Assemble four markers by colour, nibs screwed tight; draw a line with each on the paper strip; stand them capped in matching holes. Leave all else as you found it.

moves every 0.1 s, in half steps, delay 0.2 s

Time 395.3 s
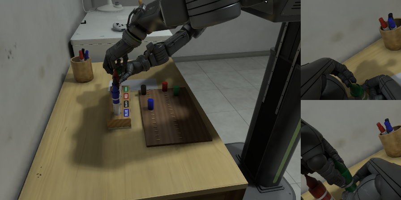C532 R469593428468534412406500534001t513529603i513548605m506538553r492536547l481535543e551567516 L469583429496599514597501526025t512480604i520442605m505441605r492466551l482466546e530518365

Rt500499499i500501499 Lt501500500
Rt499492500i499509500m500499503r500498502l501498502
Rt499489501i499512500m500499505r500498503l500499503
Rt500491501m500498506r500498506l500499504 Ll500500501
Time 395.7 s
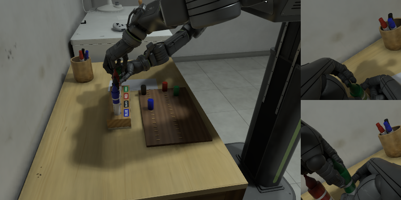C532 R469593428468534412406500534006t513526603i514551604m506538553r492536547l481535543e551567516 L469583429496599514597501526025t512480604i520442605m505441605r492466551l482466546e530518365

Rt500497501i499504500m499500506 Lr500500502
Lr500500503l500500502
Rr500500503l501499503 Lr500500503l500500502
Rm500500501 Lr500500502l501501503
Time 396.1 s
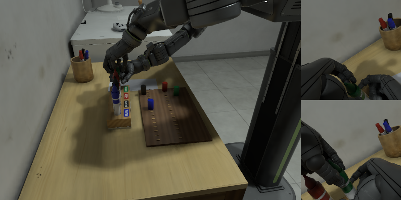C532 R469593429468534412406500534020t513517604i513562605m505536560r492534553l482534547e551567517 L469583429496599514597501526025t513480604i520442605m505441605r492466552l482466546e530518365

Rl500500501 Lr500500502
Rm500500501l500500501
hold
R502498501
R504500506
R503500511
